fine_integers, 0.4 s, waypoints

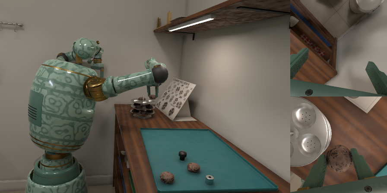R 560 -225 185, 23 5 -97, 26 -96 1, 46. L 445 262 241, 0 0 -100, 0 100 0, 110. Base. Camera -511 -1144 450, 72 67 -19, 69 -72 6
55960,-22515,18460,-30698,-4137,-3758,4592,44509,26238,24067,14,-31411,-21,11000,0,0,0

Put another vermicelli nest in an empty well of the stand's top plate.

61462,-16204,17379,-30542,-4348,-3995,4323,44506,26247,24063,14,-31412,2,11000,2,6,0
